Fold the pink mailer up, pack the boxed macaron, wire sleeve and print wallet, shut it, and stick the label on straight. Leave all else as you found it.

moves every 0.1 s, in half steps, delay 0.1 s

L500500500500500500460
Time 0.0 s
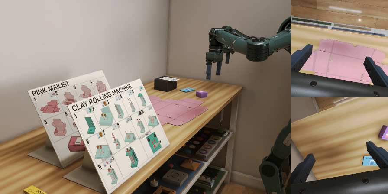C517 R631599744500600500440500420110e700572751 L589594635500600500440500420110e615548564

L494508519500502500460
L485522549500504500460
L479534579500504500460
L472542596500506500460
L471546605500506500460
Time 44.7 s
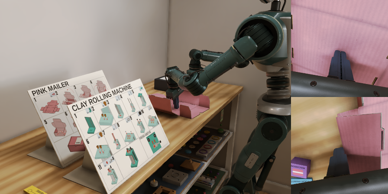C517 R573628687500600502439501421000e645583705 L546643654516597520440526424000e553586569

R511510514
R526508533
R534500546 L502504500
R535486550e541476528 L502494500
R531462540 L503472495
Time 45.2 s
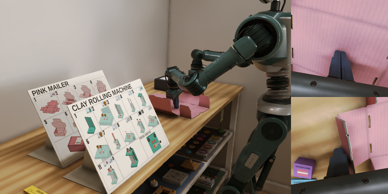C517 R579629694500600501439500421000e652581709 L546642654516597520440526424000e553586569

R519438531500500500528 L503448487500500502528
R484428528 L510438463503498516500
R449430530 L524440442506496529500
R419448516497500497500e412464499 L532444421508496537500e486502407
R395468496494500491500e386460484 L535446408509494543500e489498404
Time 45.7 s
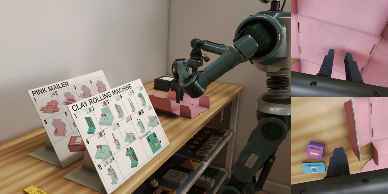C517 R574614701500600500439500421000e649575712 L550629645502597524438520424028e551586560

R385498480492500490500 L535460398510494547500
R386528467492500490500 L531478391510494547500
R407546469494500493500 L526498404509494541500
R435550475 L519514426507496531500
R464538487 L509518457504498520500
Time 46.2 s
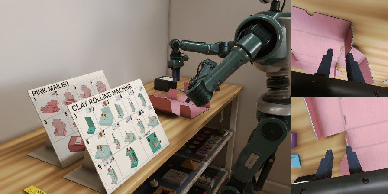C517 R546619695509599494439500421028e616568699 L558623618462587532438502421028e553586531

R485520495
L502502498
R500502500500500500500
hold
hold
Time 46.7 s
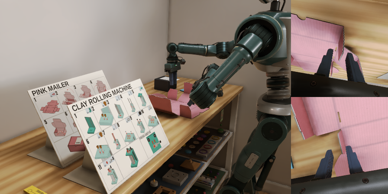C517 R544621694508599494439500421028e615568697 L558624616459585533439501421028e554586528

R502520498 L488518503
R501550496 L473542506
R501566494 L468556511
R501560494500500500495 L475552516500500500495
R500544492 L485536518
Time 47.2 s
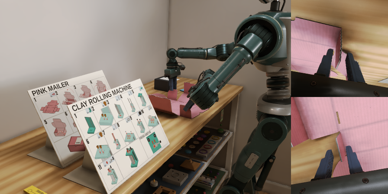C517 R544631693509599494439500421028e615571695 L553633618459585532439500421028e555587527

R496524493 L495518515500500500495
R497510495500500500495 L502508510
L503502503500500500495e495498505
R500500498500500500495
L498498500500500502496
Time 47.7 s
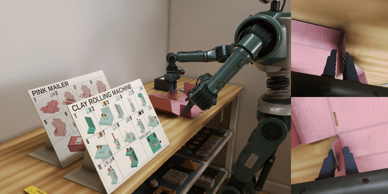C517 R544636692509599494439500421014e614573692 L553637621459585532439500421014e555588530

R500500500500500500496
L500502500500500500497
R500500500500500500497
L500500500500500500497
R500500502500500500497 L500500498
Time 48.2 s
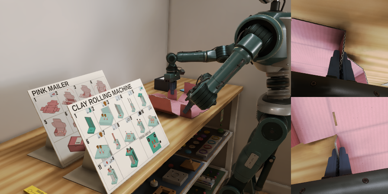C517 R544636692509599494439500421003e614573692 L553637621458585533438500421003e555588530

L498498498492500490500
R502500500 L496494501480500476505
R504500499502500500505 L493492504469498462500
R506500499 L491490506464498455500
R507500496 L489490506458498450500
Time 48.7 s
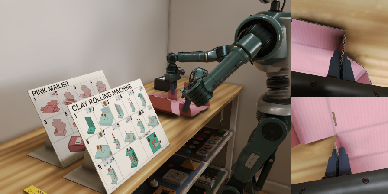C517 R544636691508599494438500421002e614573692 L551635621476595519438500421003e552586535

R507500496 L490492508457498446500
R507500496500498500500 L490494508459498445500
R509500494500498502500 L490498510460498447500e485474591
R508498492503498503500 L490502510460498449500e484460594
R508498492503498505500 L492506510463498453500e486452597
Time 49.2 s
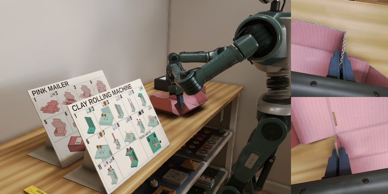C517 R546635690506600495438500422002e617575694 L548633624524595482438500422003e546581556

R507498492503498505500 L490510510471498461500e497456589
R505498493506498509500 L484516512480498476500e507468578
R503498493508498510500 L481522514489498488500
R505496493509498512500 L477530517
R505496493509496514500 L477536517503498505505
